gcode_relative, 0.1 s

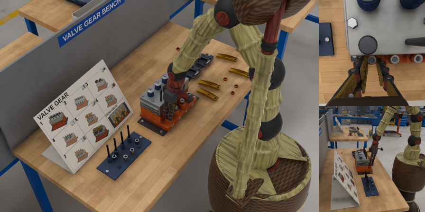R 460 44 87, 14 2 -99, 16 -99 1, 20. Base. Camera -424 941 1451, 50 -47 -72, -70 -71 -2

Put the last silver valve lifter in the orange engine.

G91 G1 X0.0 Y0.0 Z0.0 A0.0 B0.0 C0.0 S31.9
